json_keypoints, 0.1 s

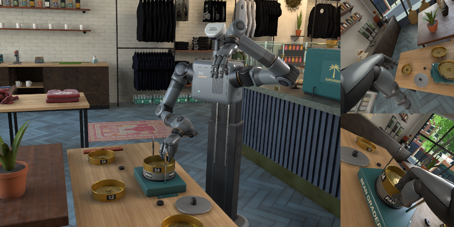R 555 9 111, 29 1 -96, 96 0 29, 4, tips 16 33 123, 24 53 126, 6 54 122, -14 58 120. L 543 272 574, 0 0 -100, -100 0 0, 96, tips 17 13 122, 29 -106 123, 6 -107 125, -18 -107 121. Base. Camera 1891 949 746, -80 -56 -23, -58 82 2
{"right": {"points": [520.6, 7.9, 226.2, 543.7, 9.1, 107.9, 566.2, 9.2, 114.6], "thumb": [16.0, 33.4, 123.1], "index": [24.0, 53.2, 125.7], "middle": [5.6, 53.6, 122.3], "ring": [-13.6, 58.3, 120.1]}, "left": {"points": [542.9, 271.8, 694.0, 484.7, 271.8, 574.1, 600.7, 271.8, 573.9], "thumb": [16.9, 12.7, 121.9], "index": [29.1, -106.0, 123.5], "middle": [5.6, -106.9, 124.6], "ring": [-18.0, -107.0, 121.0]}, "base": [0.0, 0.0, 0.000]}

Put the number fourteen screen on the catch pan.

{"right": {"points": [519.4, 8.2, 228.6, 534.4, 9.3, 107.8, 573.8, 9.5, 119.7], "thumb": [17.0, 24.1, 123.0], "index": [25.0, 66.3, 124.2], "middle": [5.6, 65.1, 123.9], "ring": [-14.6, 69.2, 120.6]}, "left": {"points": [542.2, 271.9, 694.3, 484.1, 271.9, 574.4, 600.1, 271.9, 574.2]}}
